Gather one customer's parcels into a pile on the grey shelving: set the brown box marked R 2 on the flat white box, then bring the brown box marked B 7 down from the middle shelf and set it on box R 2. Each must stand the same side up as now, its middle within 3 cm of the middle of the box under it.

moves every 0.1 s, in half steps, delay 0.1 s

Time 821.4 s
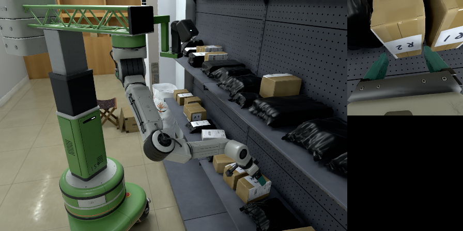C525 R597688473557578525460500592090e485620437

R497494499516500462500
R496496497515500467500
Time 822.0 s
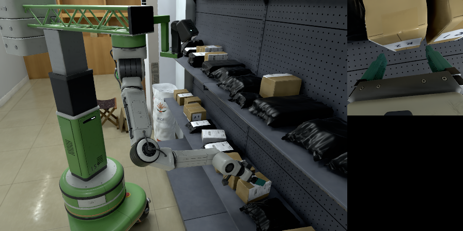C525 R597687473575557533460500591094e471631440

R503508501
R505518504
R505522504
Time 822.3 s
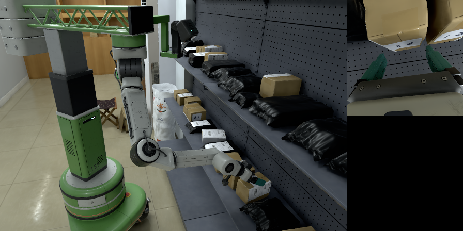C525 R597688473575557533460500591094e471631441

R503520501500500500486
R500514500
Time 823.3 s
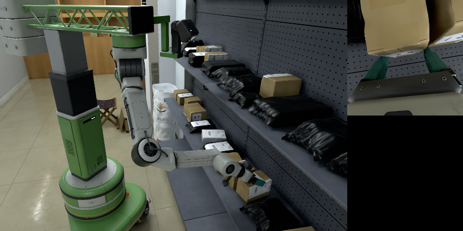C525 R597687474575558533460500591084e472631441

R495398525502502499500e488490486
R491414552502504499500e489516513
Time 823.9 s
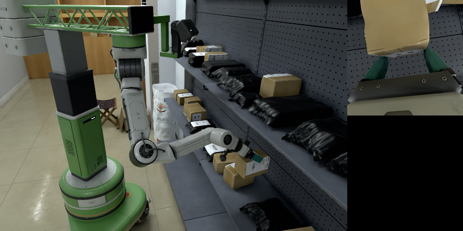C525 R595665488577558529465500594084e469635445

R497500606500518500500
R493500607500518500500
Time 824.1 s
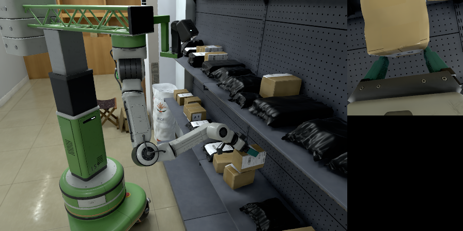C525 R594665499578558523471500596084e470643456

R487498609502516499500
R483498606502514499500e506534594
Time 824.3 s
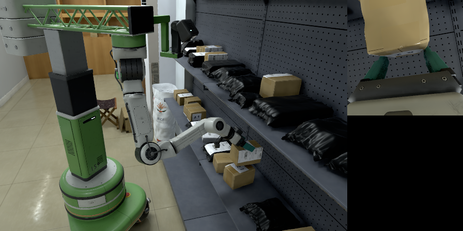C525 R594665511580558518478500598084e471649468

R481498605499514498500e508524584
R479498606499512498500e510516579
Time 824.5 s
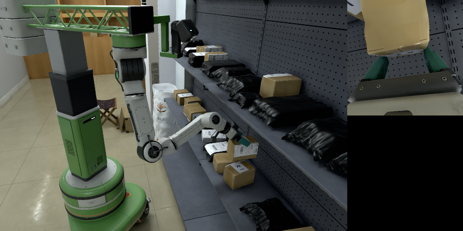C525 R592665522581558514483500599084e472653478

R474498606502510499500e512510566
R473500603502508499500e522504550
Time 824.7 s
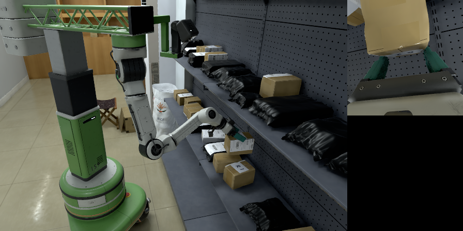C525 R590665533581557509488501599084e473655487

R472498601500508500500e530498536
R471498599500506500500e541492530
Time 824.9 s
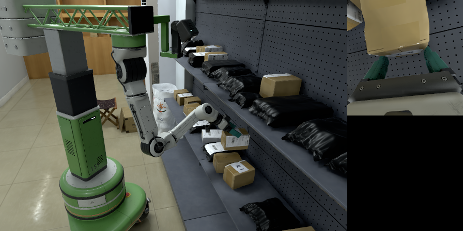C525 R587665544582558507492500600084e475656492

R469498600e546488528
R468498603502502499500e551486532
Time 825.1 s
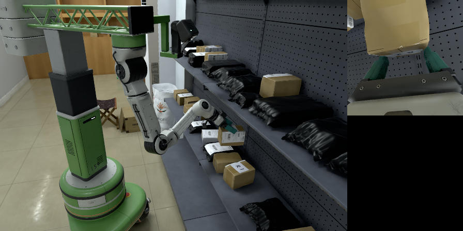C525 R584665554582558504495500600084e479655495

R469498604e556482538
R470498606
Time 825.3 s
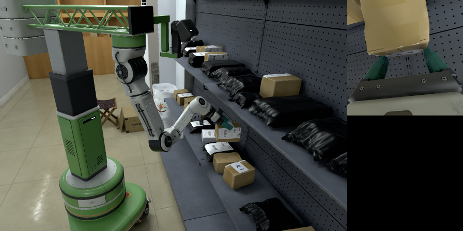C525 R582665562582558504495500600084e485653498

R470498606499500498500
R470498606500502500500
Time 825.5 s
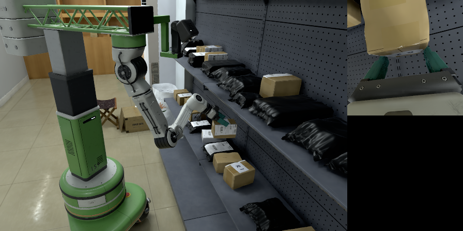C525 R578665576582557503496500600084e491651503

R473502607500504500500
R477508602500506500500
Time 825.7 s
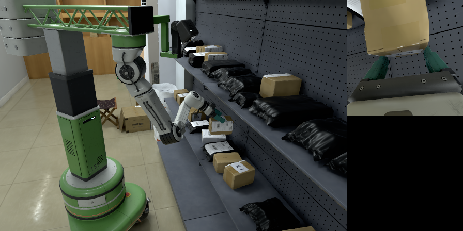C525 R575665587582557502498500600084e496648510

R481526589500506500500
R484542569500504500500e517474563
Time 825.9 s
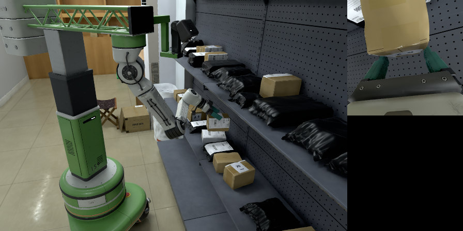C525 R572666598582557500500500600084e501645519

R489546540500502500500
R495538516
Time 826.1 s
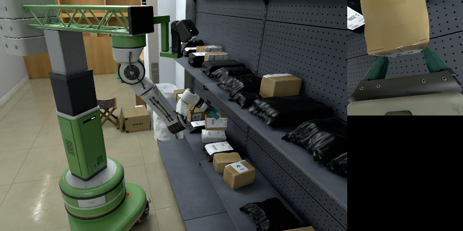C525 R571670606582557498502500600084e502642526

R497524504
R498508501500500500500
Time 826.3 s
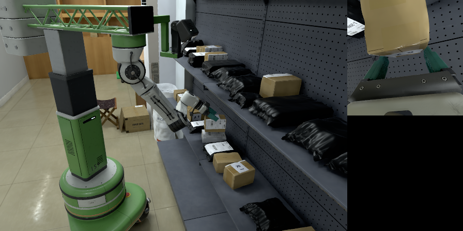C525 R570675608582557498503500600084e502641528

hold
hold
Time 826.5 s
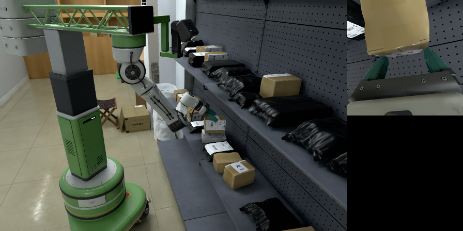C525 R570676608582557498503500600084e502642528

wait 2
R498512501
R498524501
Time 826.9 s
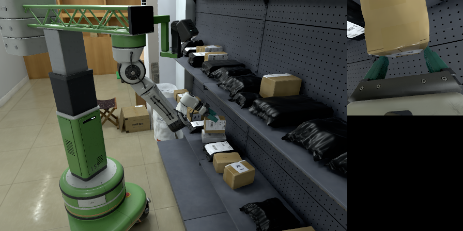C525 R570676608582557498503500600084e502642528

R497524499
R499516498
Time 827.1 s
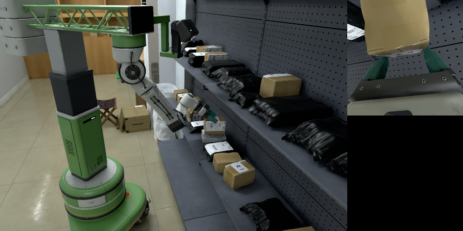C525 R570678608582557498503500600084e501642529

R500512500
R501510502500500500510
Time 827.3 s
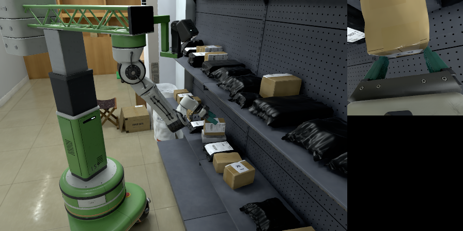C525 R570680608582557498503500600084e501642529

hold
R499502498
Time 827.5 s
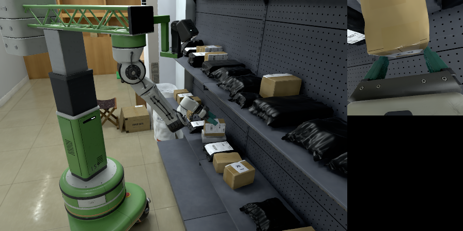C525 R570682608582557498503500600084e501642529

hold
hold
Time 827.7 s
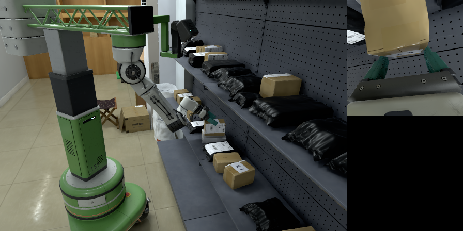C525 R570682608582557498503500600086e501642529

hold
hold
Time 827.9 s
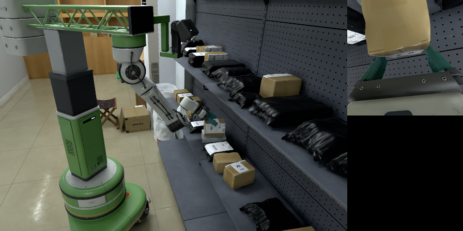C525 R570682608582557498503500600094e501642529

hold
R485476501
R469450505
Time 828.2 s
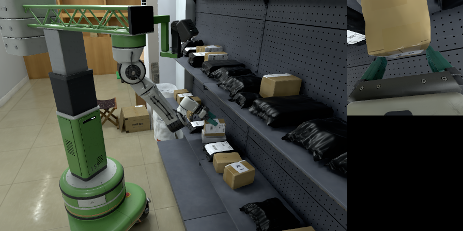C525 R570682608582557497503500600094e501642529

R447432515503500492500
R432424525505498484500e491504505
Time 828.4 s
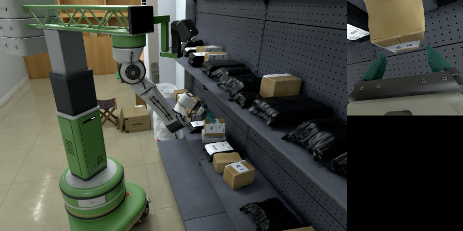C525 R566675609582557498503500600094e500643529

R422422532508496480500
R422422532507494478500
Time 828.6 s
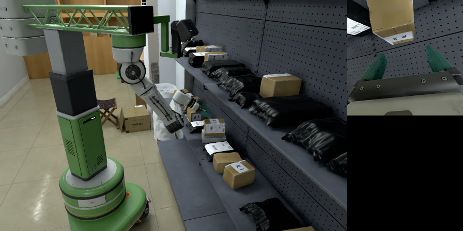C525 R558667612586551500501497600094e499643529

R417426532507492478500
R419424531506490477500
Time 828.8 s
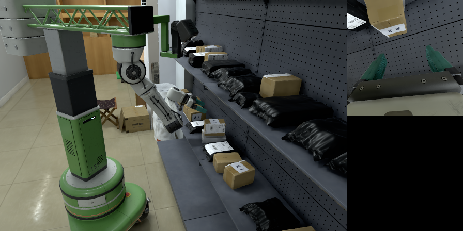C525 R549659615590544504499495600094e497644530

R419424531506488477500e497494520
R419422531507488478500e499492523
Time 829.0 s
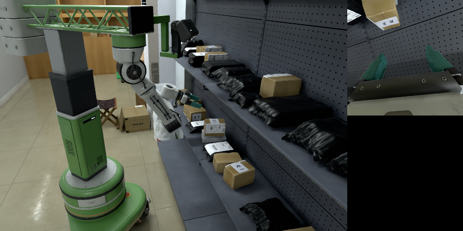C525 R541651619593537508494493600094e496644532

R421420530507488478500e479502525
R421420530505486479500e457514525
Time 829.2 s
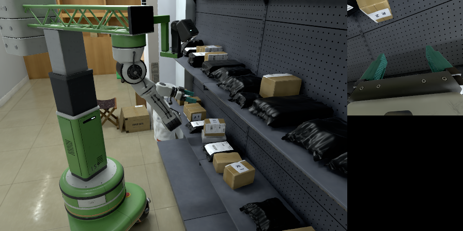C525 R532643622595529513489491599094e496643534

R421420530505484479500e452514525
R423416529505484479500e460506528
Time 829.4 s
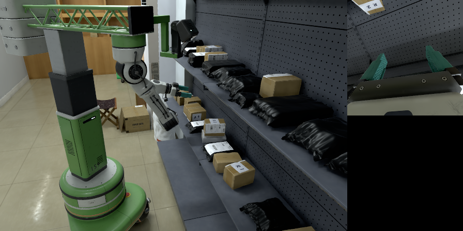C525 R526637624596524517485490598094e491645537

R427412529505486479500e474496532
R433410531503486480500e479492538
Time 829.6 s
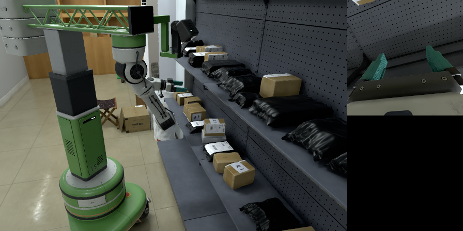C525 R517628627596517523478490597094e487645540

R440406532502486483500e485484544
R445402533501486486500e485480549
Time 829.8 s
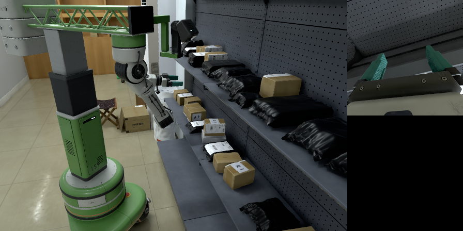C525 R510618631595509528472490596094e485644544

R459398538501488488500e490470557
R474398541498492492500e491464564
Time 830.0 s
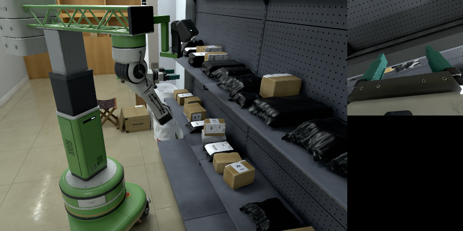C525 R503605635594504534466492594094e484642549

R494396544495496496500e493452569
R511400546494500501500
